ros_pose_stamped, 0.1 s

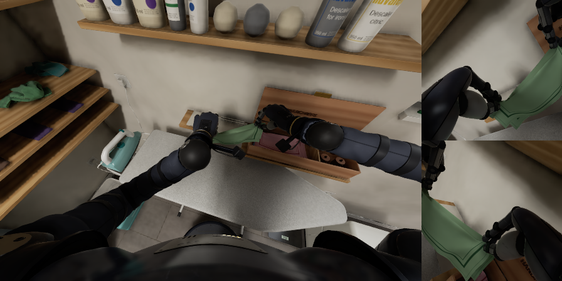R 494 -187 1197, 41 21 -89, 79 40 46, 0, tips 14 36 125, 24 48 125, 6 50 126, -10 43 56, -22 42 51. L 464 -9 1196, 46 -8 -88, -87 14 -47, 0, tips 15 -37 125, 25 -47 125, 7 -49 124, -10 -43 56, -22 -42 51. Base. Head 0 54. Camera 123 -1 1602, 58 0 -81, 0 -100 0
right_pose: {position: {x: 0.4941, y: -0.1871, z: 1.1970}, orientation: {x: 0.507, y: 0.828, z: 0.205, w: 0.124}}
right_gripper: {position: 0.0000}
right_thumb: {thumb_x: 0.0140, thumb_y: 0.0355, thumb_z: 0.1252}
right_index: {index_x: 0.0243, index_y: 0.0485, index_z: 0.1252}
right_middle: {middle_x: 0.0062, middle_y: 0.0495, middle_z: 0.1257}
right_ring: {ring_x: -0.0098, ring_y: 0.0427, ring_z: 0.0559}
right_little: {little_x: -0.0219, little_y: 0.0420, little_z: 0.0511}
left_pose: {position: {x: 0.4645, y: -0.0086, z: 1.1957}, orientation: {x: -0.631, y: 0.738, z: -0.184, w: 0.156}}
left_gripper: {position: 0.0000}
left_thumb: {thumb_x: 0.0150, thumb_y: -0.0368, thumb_z: 0.1253}
left_index: {index_x: 0.0245, index_y: -0.0475, index_z: 0.1248}
left_middle: {middle_x: 0.0068, middle_y: -0.0493, middle_z: 0.1243}
left_ring: {ring_x: -0.0105, ring_y: -0.0427, ring_z: 0.0558}
left_little: {little_x: -0.0223, little_y: -0.0418, little_z: 0.0507}
base: {forward: 0.0000, left: 0.0000, turn_left: 0.000}
head: {pan: 0.000, tilt: 0.949}

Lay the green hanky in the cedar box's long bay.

right_pose: {position: {x: 0.4933, y: -0.1870, z: 1.1979}, orientation: {x: 0.507, y: 0.827, z: 0.207, w: 0.128}}
right_gripper: {position: 0.0004}
right_thumb: {thumb_x: 0.0163, thumb_y: 0.0512, thumb_z: 0.1203}
right_index: {index_x: 0.0221, index_y: 0.0425, index_z: 0.1225}
right_middle: {middle_x: 0.0055, middle_y: 0.0433, middle_z: 0.1225}
right_ring: {ring_x: -0.0099, ring_y: 0.0429, ring_z: 0.0555}
right_little: {little_x: -0.0216, little_y: 0.0420, little_z: 0.0512}
left_pose: {position: {x: 0.4647, y: -0.0088, z: 1.1966}, orientation: {x: -0.631, y: 0.737, z: -0.184, w: 0.156}}
left_thumb: {thumb_x: 0.0156, thumb_y: -0.0510, thumb_z: 0.1205}
left_index: {index_x: 0.0222, index_y: -0.0418, index_z: 0.1229}
left_middle: {middle_x: 0.0062, middle_y: -0.0456, middle_z: 0.1225}
left_ring: {ring_x: -0.0107, ring_y: -0.0426, ring_z: 0.0558}
left_little: {little_x: -0.0219, little_y: -0.0417, little_z: 0.0506}
base: {forward: 0.0000, left: 0.0000, turn_left: -0.114}
